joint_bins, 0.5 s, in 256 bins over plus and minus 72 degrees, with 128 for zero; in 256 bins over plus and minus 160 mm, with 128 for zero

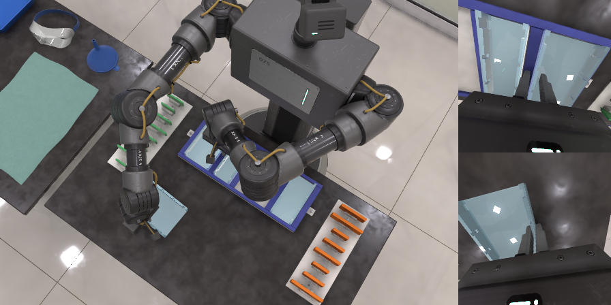R joints 96 4 -129 59 -59 24 -118, 645 -152 18, 0 0 -100, 100 -6 0, 6. L joints 95 -20 -107 107 -70 -1 36, 310 -91 30, 1 0 -100, 0 -100 0, 20. Torso joints 740. Base. Camera 712 204 1454, -27 -18 -95, -57 82 1

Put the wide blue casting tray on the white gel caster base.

138 132 135 141 121 127 137 1 141 136 133 140 130 135 125 47 128 128 128 128
